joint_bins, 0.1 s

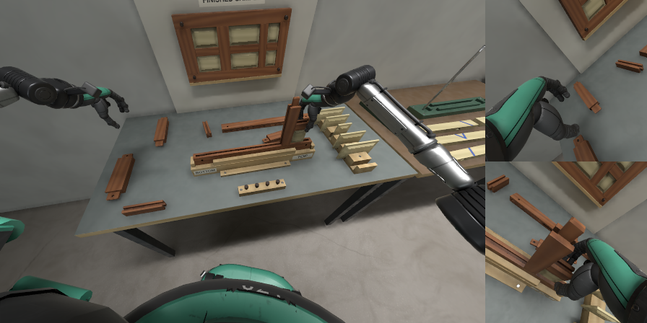R joints 64 30 -50 81 52 -70 15, 629 -118 942, -3 2 -100, 92 39 -2, 42, tips 15 18 125, 23 75 125, 6 75 125, -10 40 66, -22 39 60. L joints 75 96 -75 104 71 -40 28, 505 508 994, 18 3 -98, -97 -17 -18, 56, tips 15 -11 125, 23 -82 125, 6 -82 125, -10 -40 66, -21 -39 60. Torso joints 271. Base. Head 10 46. Camera 121 14 1319, 62 12 -78, 17 -99 -2

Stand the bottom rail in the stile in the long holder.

128 128 128 127 128 128 127 112 128 128 128 128 128 128 128 128 128 128 128 128 128 128 128 128 128 128 128 128 128 128 148 128 128 128 128 128 128 128 128 128 128 128 128 128 128 128 128 128 128 128 128 128
